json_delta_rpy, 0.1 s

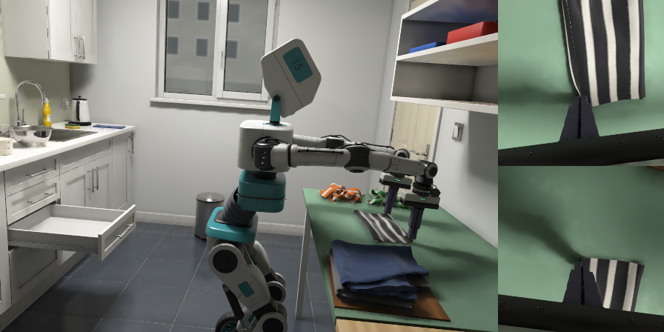R 624 -161 831, -5 0 -100, -100 -3 5, 2. L 615 141 830, -11 0 -99, -99 -3 11, 2. Base. Camera 61 -1625 1353, -5 98 -20, 100 7 7

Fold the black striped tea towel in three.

{"right": {"position": {"x": -3.2, "y": 0.3, "z": -0.4}}, "left": {"position": {"x": -3.5, "y": -1.0, "z": -0.3}, "grip": 0.00}}
